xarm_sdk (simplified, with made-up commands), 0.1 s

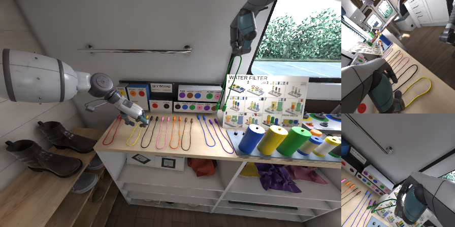R 706 -243 388, -2 -21 -98, 100 -9 0, 0, tips 24 51 134, 28 67 135, 9 56 78. L 716 172 53, 20 -4 -98, 18 98 0, 14, tips 24 -34 133, 26 -82 135, 9 -54 92. Base. Head 0 35. Camera 264 0 453, 81 0 -58, 0 -100 0
right.set_servo_cartesian([705.9, -242.9, 388.4, -179.7, 12.5, 85.2])
right.set_gripper_position(0)
right.move_thumb(23.6, 50.9, 134.4)
right.move_index(27.9, 67.3, 135.3)
right.move_middle(8.8, 56.0, 78.2)
left.set_servo_cartesian([715.7, 172.3, 53.3, 179.9, 11.8, 169.7])
left.set_gripper_position(98)
left.move_thumb(24.5, -34.0, 132.9)
left.move_index(25.6, -82.2, 135.3)
left.move_middle(8.9, -54.0, 92.3)
base.move(0.0, 0.0, 0.0)
head.move(-0.1, 35.5)

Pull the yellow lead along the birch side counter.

right.set_servo_cartesian([705.9, -242.9, 388.7, -179.7, 12.4, 85.2])
right.move_thumb(24.5, 56.9, 131.2)
right.move_index(28.6, 63.2, 133.2)
right.move_middle(8.8, 56.4, 78.0)
left.set_servo_cartesian([729.9, 170.6, 38.3, 179.9, 12.3, 174.2])
left.set_gripper_position(97)
left.move_thumb(24.5, -33.8, 132.9)
left.move_index(26.2, -81.8, 134.6)
left.move_middle(8.9, -54.0, 92.5)
base.move(0.0, -0.1, 0.0)
